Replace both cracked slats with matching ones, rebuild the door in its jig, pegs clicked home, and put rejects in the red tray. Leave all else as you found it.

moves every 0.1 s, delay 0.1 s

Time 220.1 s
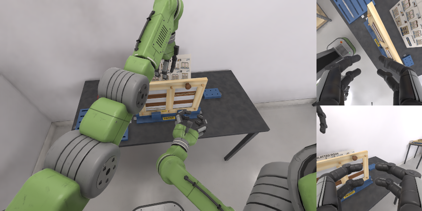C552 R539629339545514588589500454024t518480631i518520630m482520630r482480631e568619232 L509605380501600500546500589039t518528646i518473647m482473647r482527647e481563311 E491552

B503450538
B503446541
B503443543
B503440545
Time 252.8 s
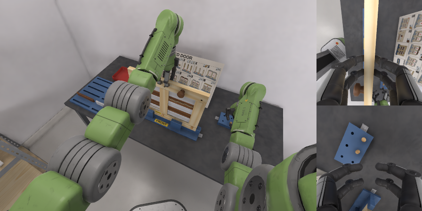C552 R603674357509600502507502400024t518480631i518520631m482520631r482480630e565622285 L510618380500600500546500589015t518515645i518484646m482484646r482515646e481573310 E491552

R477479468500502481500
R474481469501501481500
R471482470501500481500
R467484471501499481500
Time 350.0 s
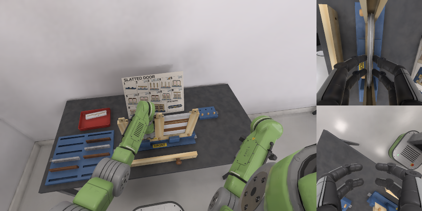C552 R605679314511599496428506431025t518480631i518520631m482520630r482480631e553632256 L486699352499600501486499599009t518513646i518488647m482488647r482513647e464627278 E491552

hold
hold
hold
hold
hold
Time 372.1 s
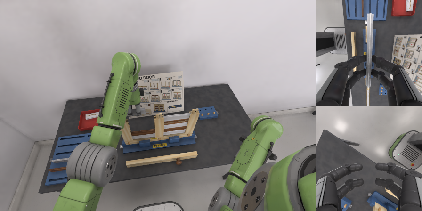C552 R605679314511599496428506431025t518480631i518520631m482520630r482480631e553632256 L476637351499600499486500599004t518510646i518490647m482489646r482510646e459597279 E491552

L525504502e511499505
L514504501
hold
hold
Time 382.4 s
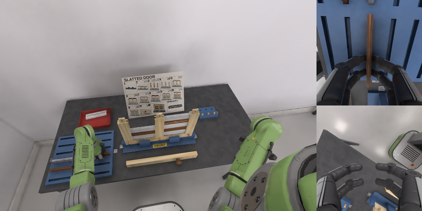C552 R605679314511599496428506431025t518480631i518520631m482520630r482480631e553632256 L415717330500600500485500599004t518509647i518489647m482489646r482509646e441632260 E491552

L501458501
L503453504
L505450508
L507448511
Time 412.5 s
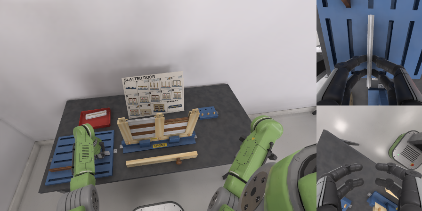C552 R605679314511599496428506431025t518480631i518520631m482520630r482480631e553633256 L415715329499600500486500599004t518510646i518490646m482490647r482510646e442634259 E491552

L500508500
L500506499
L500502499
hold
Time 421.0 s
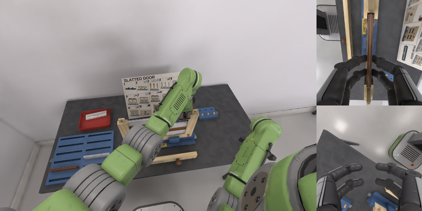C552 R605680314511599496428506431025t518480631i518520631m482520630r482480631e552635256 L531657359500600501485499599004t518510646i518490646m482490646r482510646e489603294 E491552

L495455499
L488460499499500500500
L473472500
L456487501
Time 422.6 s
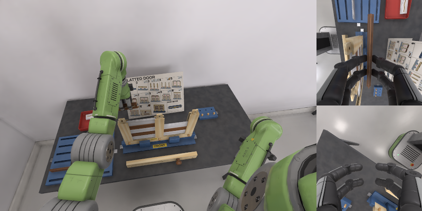C552 R605680314511599496428506431025t518480631i518520631m482520630r482480631e553635256 L459645364503600501484500599004t518510646i518490646m482490646r482510646e455604290 E491552

L458533510506496503500
L460537511507495504500
L462538511508495504500
L463539511508495503500
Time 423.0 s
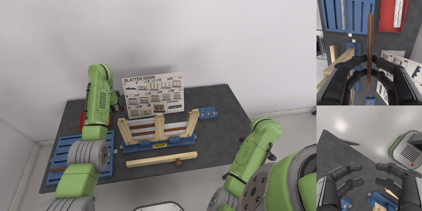C552 R605680314511599496428506431025t518480631i518520631m482520630r482480631e553635256 L441659369498600508479492597004t518510646i518490646m482490646r482510646e448613289 E491552

L464537511508495503500
L467533511508495503500
L473528508507496502500
L481520506505497502500
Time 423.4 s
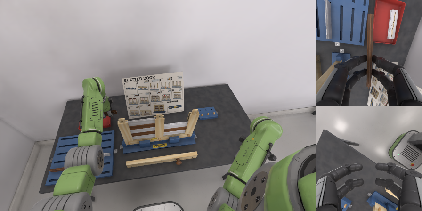C552 R605680314511599496428506431025t518480631i518520631m482520630r482480631e553635256 L427675374494598517473482594004t518510646i518490646m482490646r482510646e443621287 E491552

L489511503
L495504501502499501500
L499500499
hold
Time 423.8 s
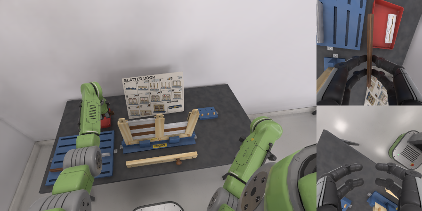C552 R605680314511599496428506431025t518480631i518520631m482520630r482480631e553635256 L422679376492598520471478593004t518510646i518490646m482490646r482510646e441622287 E491552

hold
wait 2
L501500499
hold
L501499499
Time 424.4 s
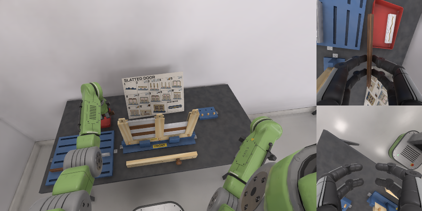C552 R605680314511599496428506431025t518480631i518520631m482520630r482480631e553635256 L423679376492597521471478593004t518510646i518490646m482490646r482510646e441623287 E491552

hold
hold
hold
B506507500
B516518499
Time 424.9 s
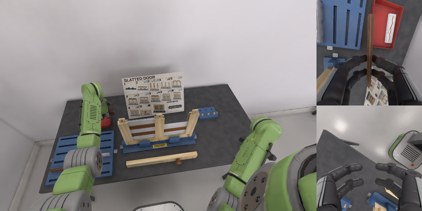C552 R605680314511599496428506431025t518480631i518520631m482520630r482480631e553635256 L423679376492597521471478593004t518510646i518490646m482490646r482510646e441623287 E491552

B526530499
B532538499
B535542499
B534539498
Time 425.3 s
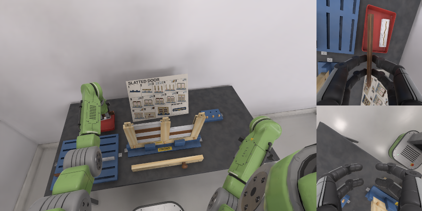C551 R604680315511599497428506431025t518480631i518520631m482520630r482480631e550635257 L421679376492597521471477593004t518510646i518490646m482490646r482510646e438623288 E491552

B527531499
B517519499
hold
hold
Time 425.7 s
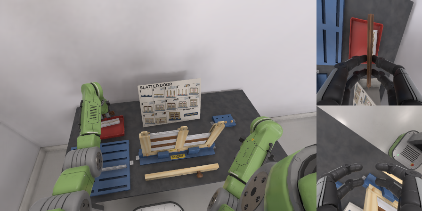C552 R607679312512599496428506431025t518480631i518520631m482520630r482480631e557635253 L425680374493598520470478593004t518510646i518490646m482490646r482510646e445622284 E491552

hold
hold
hold
hold
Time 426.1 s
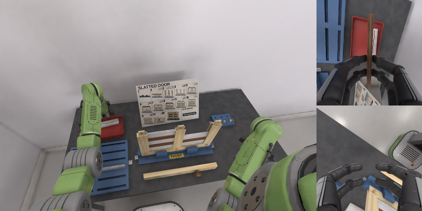C551 R604680314511599497428506431025t518480631i518520631m482520630r482480631e551635257 L422678376491597521471477593004t518510646i518490646m482490646r482510646e439623288 E491552

hold
hold
hold
hold
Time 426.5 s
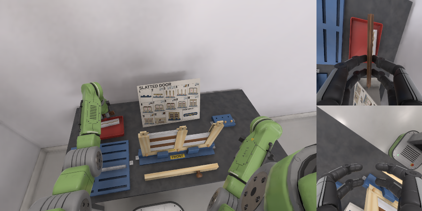C552 R606680313512599496428506431025t518480631i518520631m482520630r482480631e554635255 L423680376492598521471478593004t518510646i518490646m482490646r482510646e442622286 E491552

Re501505502 L501507498502499501500e501510498
L499519499503498501500
L498532498505497501500
L498538498507496502500
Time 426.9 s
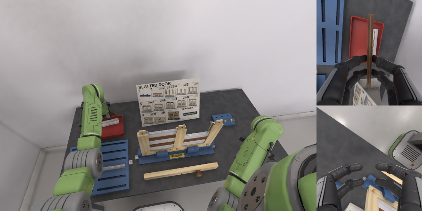C552 R605678314511599496428506431025t518480631i518520631m482520630r482480631e553635256 L423681376491597523470476592004t518510646i518490646m482490646r482510646e441624286 E491552

L500547496508495503500
L500549496508495503500
L500548496506497502500
L500543498504499501500
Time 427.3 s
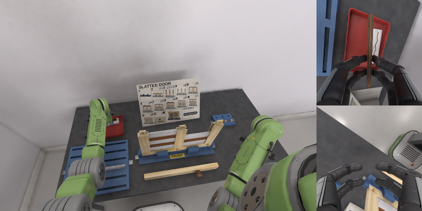C552 R605678314511599496428506431025t518480631i518520631m482520630r482480631e553635256 L422700375486594531465466587004t518510646i518490646m482490646r482510646e443631280 E491552

L500533499
L500524499
L500517499
L500512499t500489495i500516493m500517492r500483492
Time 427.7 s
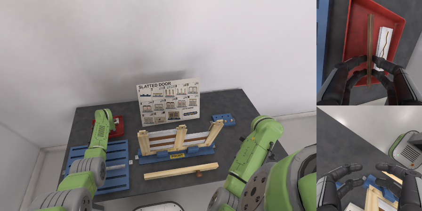C552 R605678314511599496428506431025t518480631i518520631m482520630r482480631e553635256 L422715375485593533464463586004t518510646i518490646m482490646r482510646e443631282 E491552

L500506498t500496499i500506498m500506498r500494498
Lt500501500i500499500m500499500r500501500
Lt500501500i500499500m500499500r500501500
Lt500502500i500499500m500498500r500501500
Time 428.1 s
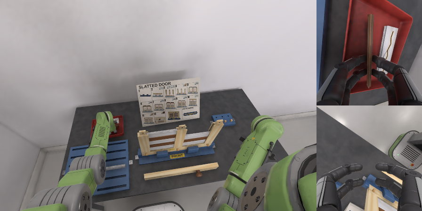C552 R605678314511599496428506431025t518480631i518520631m482520630r482480631e553635256 L422718375485593534464463586006t518511646i518489647m482489647r482511647e443630283 E491552

Lt500502499i500498499r500502499
Lt500505499i500495499m500494499r500505499
Lt500505500i500495500m500495500r500505500
L500499499
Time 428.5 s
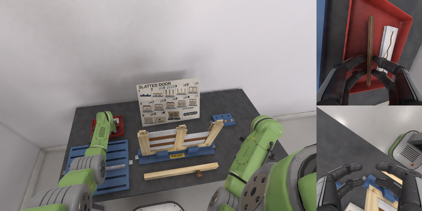C552 R605678314511599496428506431025t518480631i518520631m482520630r482480631e553635256 L422718375485593534464463586012t518514646i518486646m482486647r482514646e443630283 E491552

hold
hold
L500499499r500501500
hold
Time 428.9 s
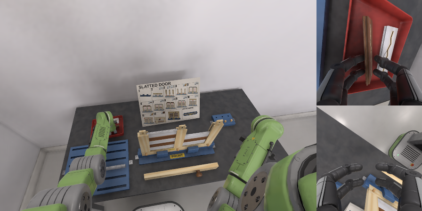C552 R605678314511599496428506431025t518480631i518520631m482520630r482480631e553635256 L422718375485593534464463586019t518518646i518483646m482482647r482517646e443630283 E491552

hold
hold
hold
L499499499
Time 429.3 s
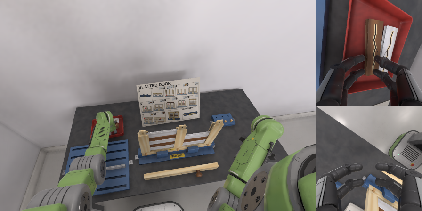C552 R605678314511599496428506431025t518480631i518520631m482520630r482480631e553635256 L422718375485593534464463586019t518518646i518482646m482482647r482518646e443630283 E491552

hold
hold
hold
L500494498
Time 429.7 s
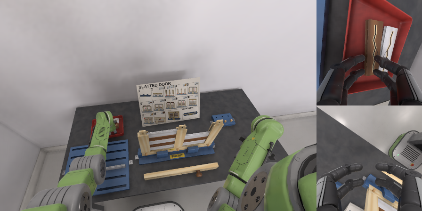C552 R605678314511599496428506431025t518480631i518520631m482520630r482480631e553635256 L422718375485593534464463586019t518518646i518482646m482482647r482518646e443630283 E491552

L501489496
L502486494
L503484493
L503481491
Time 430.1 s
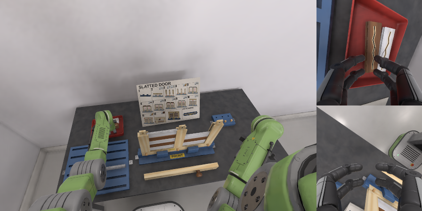C552 R605678314511599496428506431025t518480631i518520631m482520630r482480631e553635256 L423714373485593534464463586019t518518646i518482646m482482647r482518646e443632280 E491552

L503478488499500500500
L500478477496502498500
L497479465492505497500
L493484455489507497500
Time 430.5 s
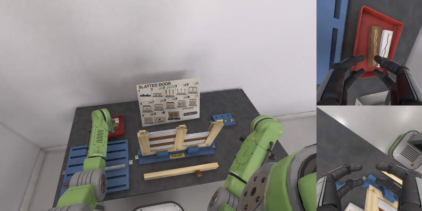C552 R605678314511599496428506431025t518480631i518520631m482520630r482480631e553635256 L423705366487594531466466588019t518518646i518482646m482482647r482518646e444635272 E491552

L491488451487508496500
L490492449486509496500
L490492450486509496500
L491493454487508496500
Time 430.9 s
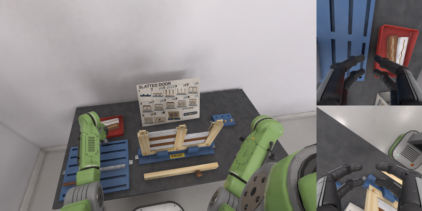C552 R605678314511599496428506431025t518480631i518520631m482520630r482480631e553635257 L420700346494599516476483596019t518518646i518482646m482482647r482518646e444637262 E491552

L492493460489507497500
L494495469491505497500
L496497478493503498500
L498499488496502499500
